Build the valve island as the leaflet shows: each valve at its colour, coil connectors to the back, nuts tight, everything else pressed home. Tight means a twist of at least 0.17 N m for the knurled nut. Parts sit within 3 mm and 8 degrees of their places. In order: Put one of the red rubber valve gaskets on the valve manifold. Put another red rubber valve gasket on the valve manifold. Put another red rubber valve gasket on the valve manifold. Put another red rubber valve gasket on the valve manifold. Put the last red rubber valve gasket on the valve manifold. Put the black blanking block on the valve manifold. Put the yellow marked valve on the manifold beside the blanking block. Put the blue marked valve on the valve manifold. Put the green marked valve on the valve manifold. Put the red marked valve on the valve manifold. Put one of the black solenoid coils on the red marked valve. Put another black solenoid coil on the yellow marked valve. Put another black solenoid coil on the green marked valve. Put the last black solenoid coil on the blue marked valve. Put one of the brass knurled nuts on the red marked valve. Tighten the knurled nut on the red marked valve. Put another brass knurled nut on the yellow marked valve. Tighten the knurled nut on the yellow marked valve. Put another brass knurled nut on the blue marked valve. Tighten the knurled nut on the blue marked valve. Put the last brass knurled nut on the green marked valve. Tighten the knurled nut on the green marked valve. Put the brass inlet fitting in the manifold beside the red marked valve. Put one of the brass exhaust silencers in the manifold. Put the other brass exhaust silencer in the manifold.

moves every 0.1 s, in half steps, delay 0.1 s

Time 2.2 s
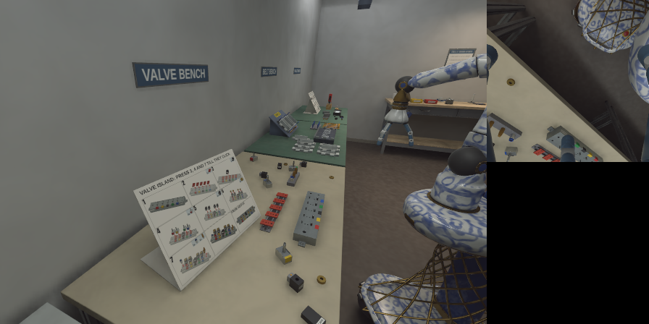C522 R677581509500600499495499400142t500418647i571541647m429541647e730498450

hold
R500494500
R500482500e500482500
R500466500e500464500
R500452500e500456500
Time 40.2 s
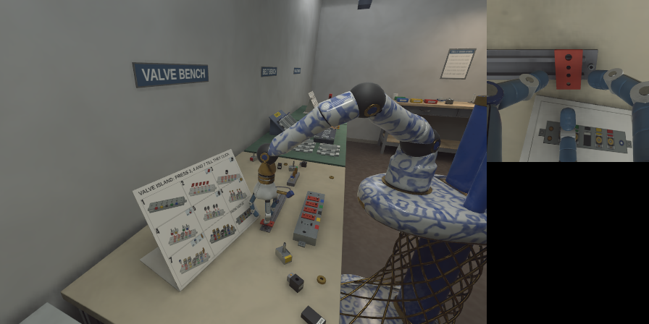C522 R524633431500600501420501440046t500469647i527516646m473515646e587522412

R500522500
R500518500
R500514500
R500508500
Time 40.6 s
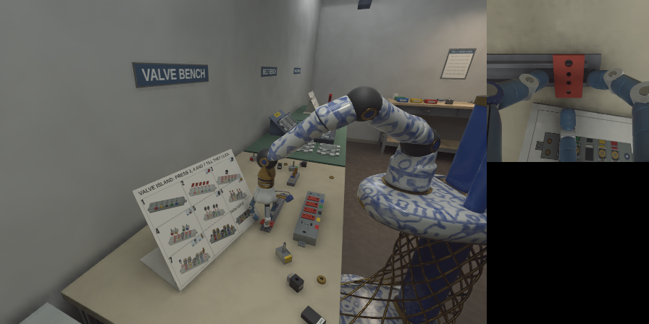C522 R524637431501600501420501440046t500469647i527516646m474515646e585525412

hold
hold
Rt500503500i498499500m501499500
Rt500505500i496498500m503498500
hold
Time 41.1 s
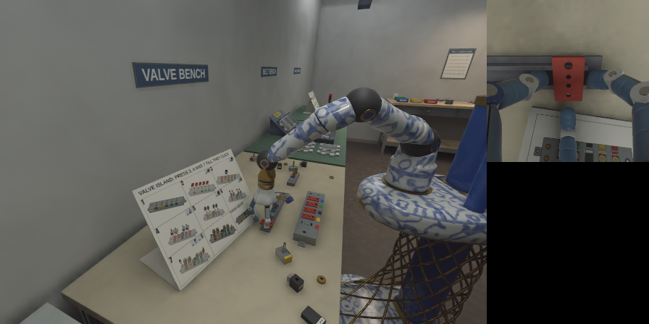C522 R524638431500600501420501440045t500470647i527516646m474515646e585525412

Rt500505500i496498500m504498500
Rt500503500i496498500m503498500
Rt500503499i497498499m503498499
R500496500t500504499i496497499m503498499
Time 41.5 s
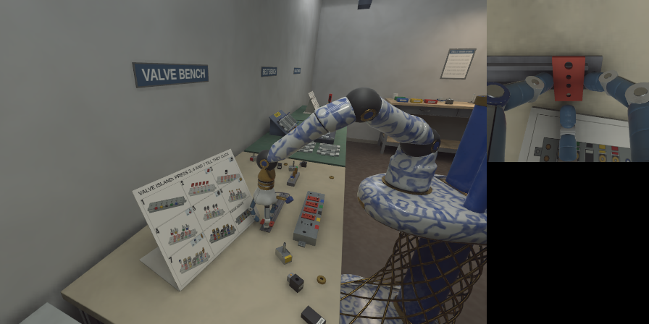C522 R524638431500600501420501440035t500475647i523514646m478513646e585525412

R502482500m503498499
R508464500
R533448494t500503499
R561442489e549432484
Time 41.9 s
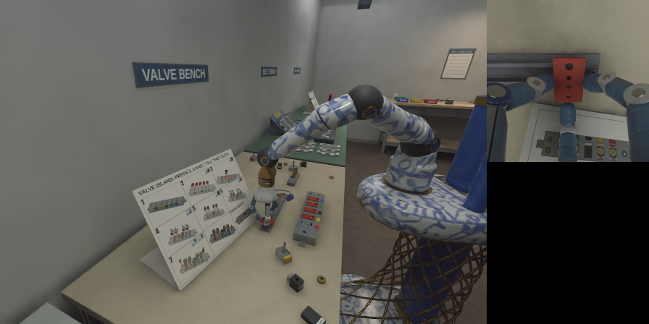C522 R525635431500600501420501440031t500476646i521514646m481511645e587522412

R588456482i497496499m501500500e561428479
R606474480e564432482
R610494479e559444487
R600508479e545460491
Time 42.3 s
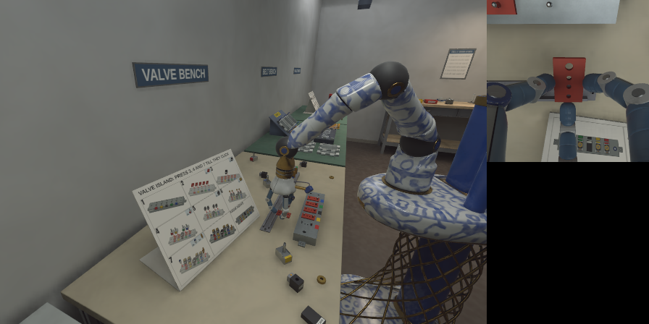C522 R542625428499600500420500440030t500477646i521514646m482511645e599507409

R576518483e527478493
R551520489e511492495
R526514496e501500498
Re500502500
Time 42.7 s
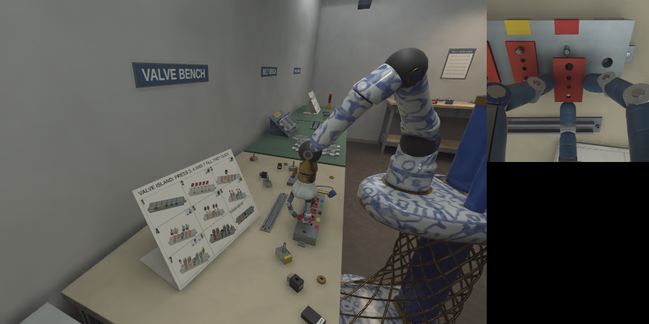C522 R559628424500600501420500440030t500477646i521513647m482511645e606501408

R502500501500498498500
hold
R500500500
hold
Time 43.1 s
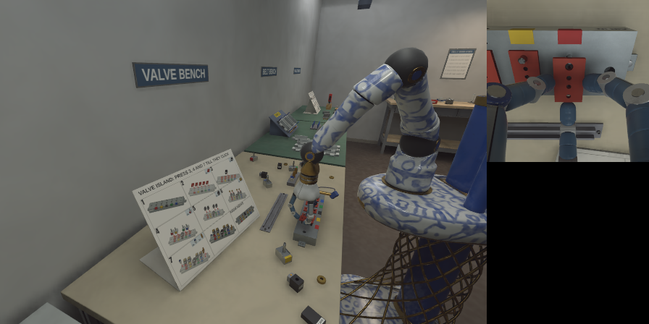C522 R560629424501600501420501440030t500477646i521513647m482511645e606501408

hold
R500502500
R501504498
R501504498500498500500
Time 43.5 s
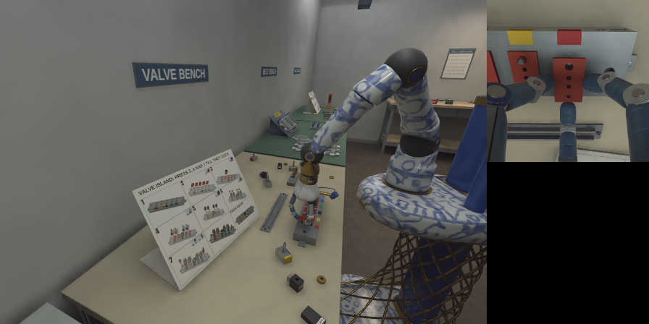C522 R560629424501600501420501440030t500477646i521513647m482511645e606501408

R500504500
hold
R500504500
R500506500
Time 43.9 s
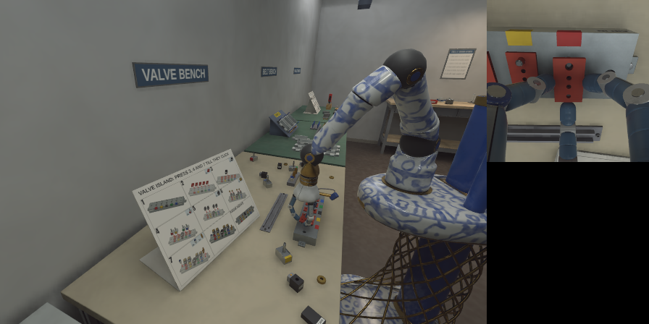C522 R560630424501600501421501439030t500477646i521513647m482511645e605502408

R500506500
R500506500
R500506500
R500504500
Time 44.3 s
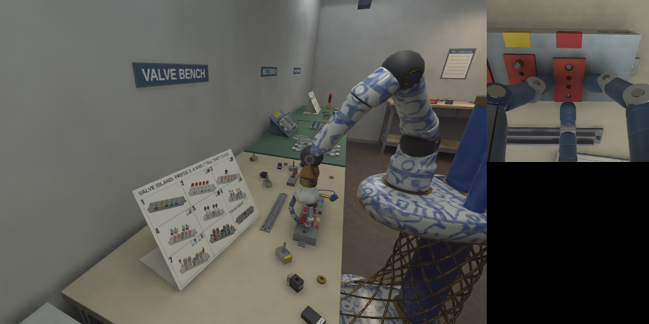C522 R560632424501600501421501439030t500476646i521513647m482511645e604502408

R500502500
hold
hold
Rt500502500i498496499
Rt500501500i499499500
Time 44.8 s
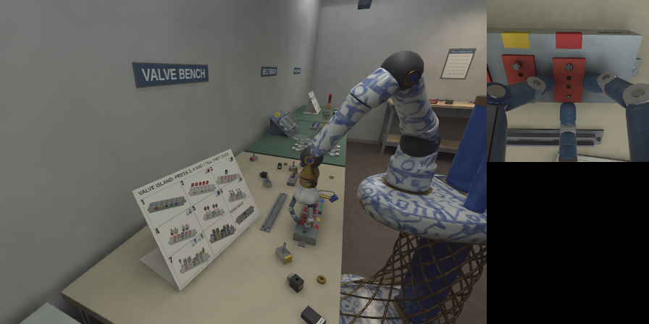C522 R560632424501600501421501439030t500476646i521513647m482511645e604503408

Rt500499500i501500500
Ri501501500m499501500
Rt500498500i502501500m498501500
Rt500498500i503502500m497502500
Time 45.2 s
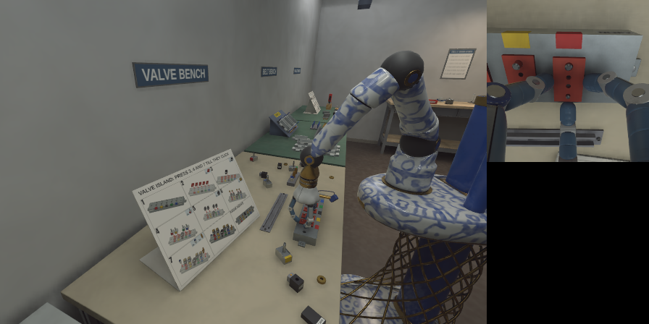C522 R560632424501600501421501439032t500475647i522514647m482511645e604503408

Rt500497500i503502500m497502500
Ri503502500
hold
Ri502501500
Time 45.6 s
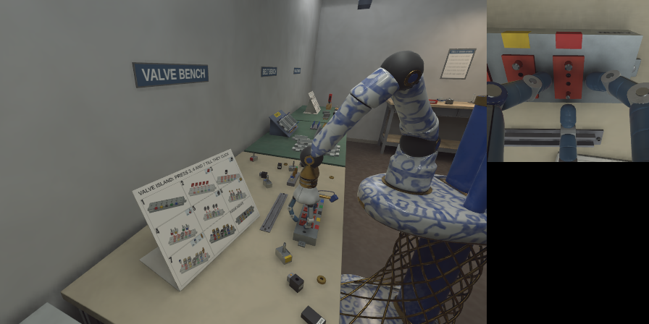C522 R560632424501600501421501439039t500472647i525516646m479513645e604503408

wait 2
R500496500i500499500
R499480494500502500500i499499500
R498466484m499501501
R491464449500506500500i499499500m498501501
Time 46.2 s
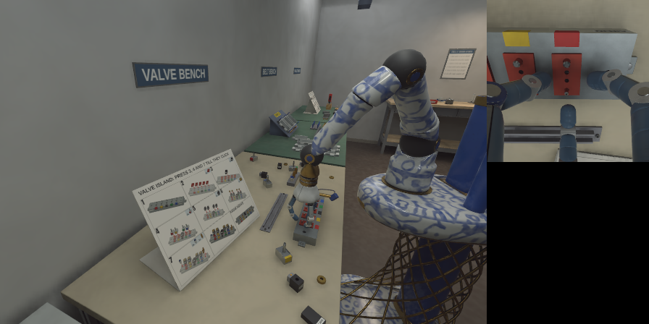C522 R560629423501600501420501440039t500472647i525516646m478513645e605502408

R485470413500510500500m497501501e534504448
R480480387500514500500e531518435
R478490380500518500500e525528434
R477498376500522500500e519536437
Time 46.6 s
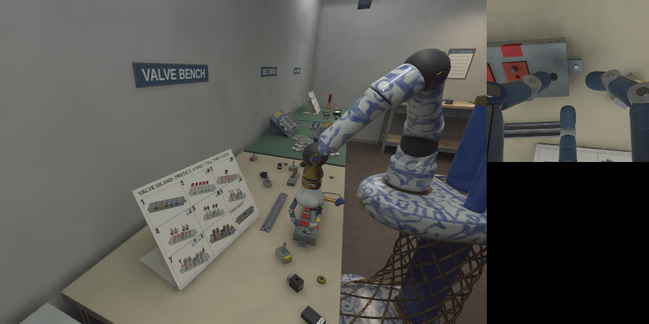C522 R556624404500600501416501446040t500472647i525515646m476514646e612502399

R477502374500524500500e516544440
R479504373498524500500e513550443
R477508376498524500500
R477512376498524500500
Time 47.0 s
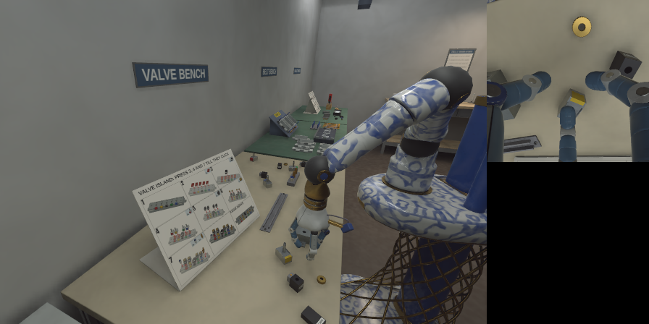C522 R551624377501600501407501462041t500472647i525515646m476514646e616512385

R478516378499522502500
R477522384499518502500
R480528396498514500500
R485532423496510501500
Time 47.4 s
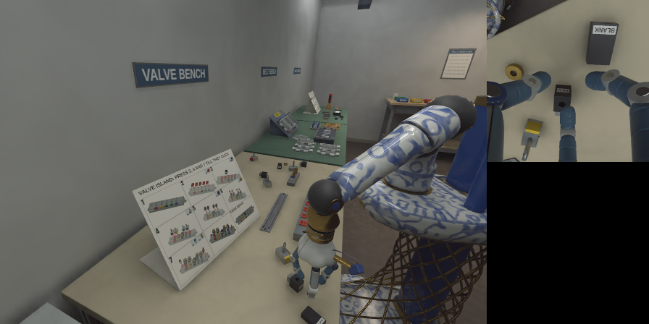C522 R547628351501600502403501476041t500472647i525515646m476514646e615526376

R488532451496506501500
R493520479
R497508495
hold
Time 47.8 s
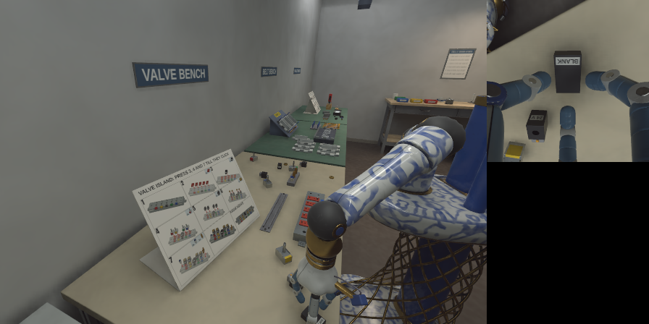C522 R545634342501600501402501480041t500472647i525515646m476514646e611537373

hold
hold
hold
R496498501
Re505506497
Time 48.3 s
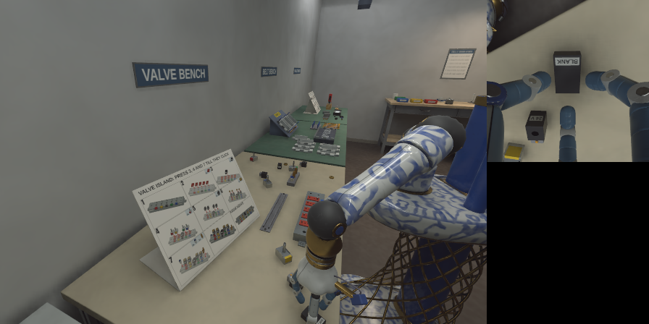C522 R545634342501600500402501480041t500472647i525515646m476514646e611537373

hold
hold
hold
R502506501t500496500i503501500m497502500
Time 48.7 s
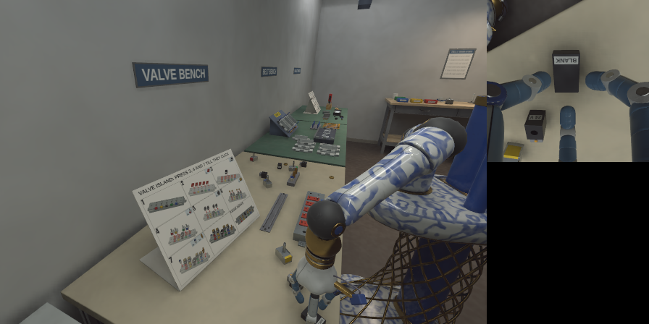C522 R545634342500600500402501480041t500472647i525515646m476514646e612538373

R506514499
R504520499500498502500t500497500
R502522500
R500520502500500500500
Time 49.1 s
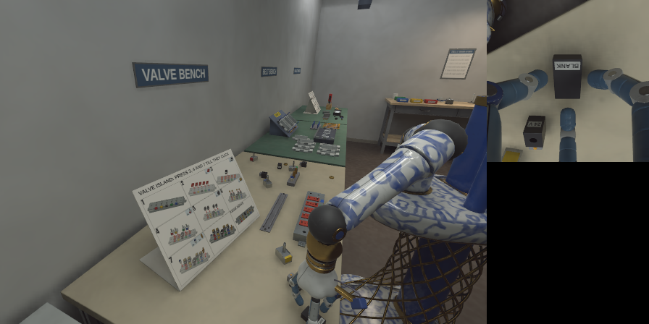C522 R545637342500600501402500479047t500468647i527516646m473516646e612539372

R500516500
R500508500
hold
hold
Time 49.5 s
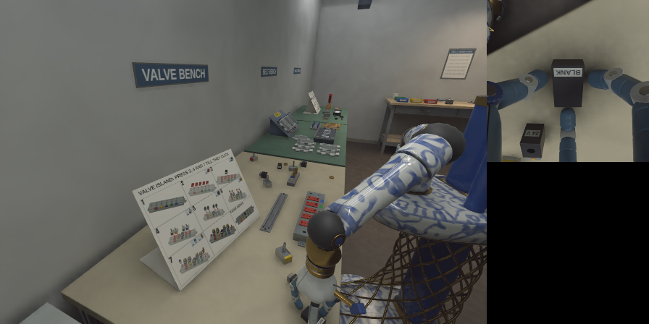C522 R545640342500600501402500479047t500468647i527516646m473516646e611541372

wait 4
Rt500506500i495497500m504498500
Ri491495500m509495500
hold
Rt500506500i496498500m504498500
Rt500503499i498499499m502499499
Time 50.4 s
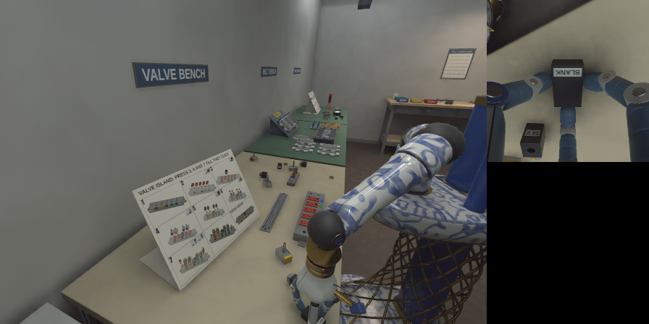C522 R545640342500600501402500479035t500473647i521512647m479512647e611541372

Rt500508497i492495496m507496496
Rt500511495i485491493m514491493
Rt500513494i484490491m515491492
R502488501t500512495i485490492m514492493
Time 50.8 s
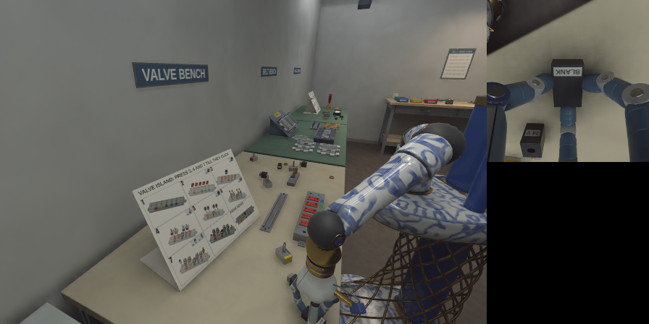C522 R545640342500600501402500479031t500476646i520512646m481511645e611541372

R503470503m513493494
R505448519500496500500
R512430547500494500500
R519430576500492500500
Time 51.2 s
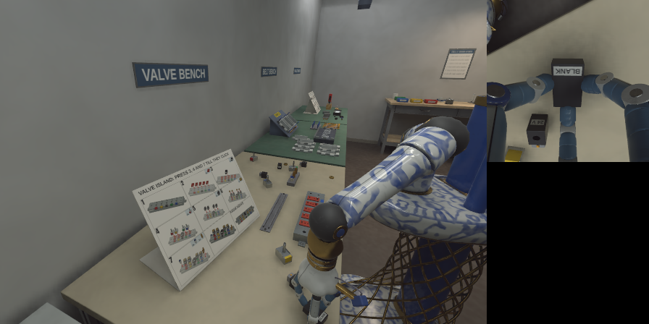C522 R546634344500600500402500478029t500476646i519512646m481511645e613535373

R525444599502488500500e528414528
R529464614501486498500e521422534
R530480622501486498500e512432540
R531492626502484500500i486489493
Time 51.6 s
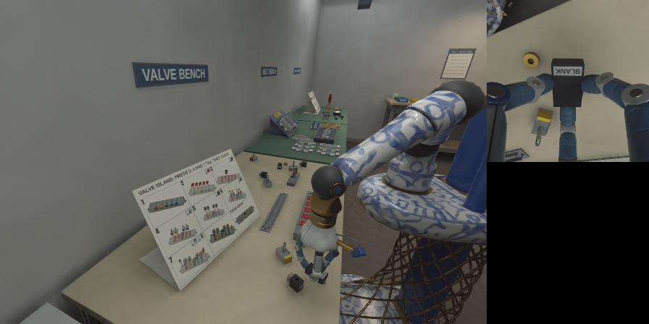C522 R551622363500600500404499471029t500476646i519512646m481511645e618517379

R531500626502482500500
R531502624501482498500
R530502627503482497500e488460552
R530504627504482499500e488466552
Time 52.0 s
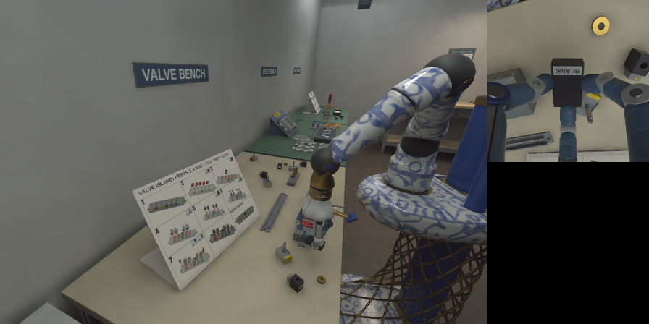C522 R557621389500600499409499459029t500476646i520512646m482511645e618504391

R531506624502484500500e483470558
R531506624502484500500e479472563
R531508626502486500500e477478565
R530510620502488500500e475486564
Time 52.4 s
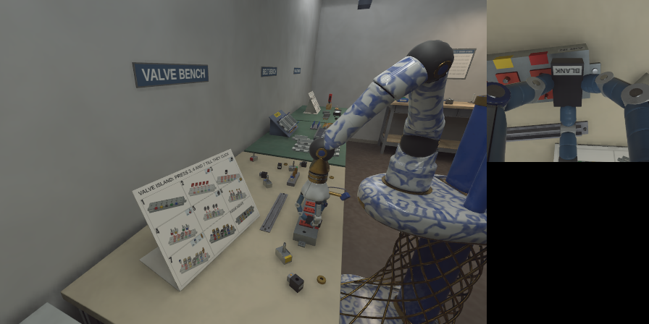C522 R564622416500600500415500448029t500476646i520512646m482511645e614497404

R527512615501490498500e473492564
R522516598501492498500e473498556
R517518570500494500500t500512495i486488492m512494495e475502541
R512514540e483504523
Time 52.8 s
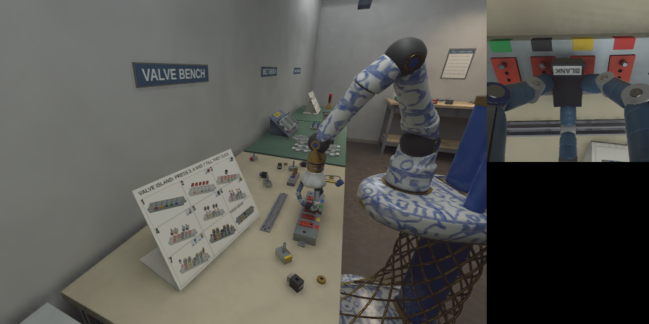C522 R570625440501600500419500441029t500476646i520512646m482511645e609494418

R504506517e492502508
Re500502500
hold
hold
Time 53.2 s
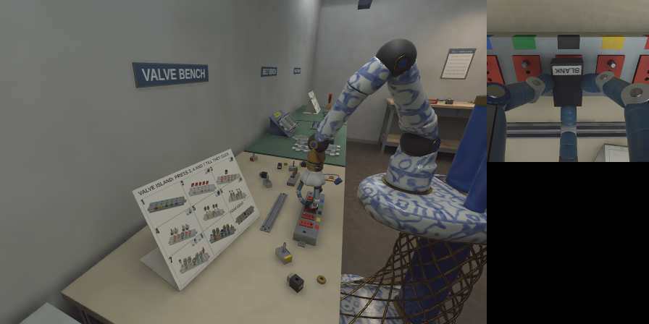C522 R571627445500600500420500440029t500476646i520511646m482511645e606495422

R498502500502502500500
R496504499
R496504499500502500500
R498502500500504500500
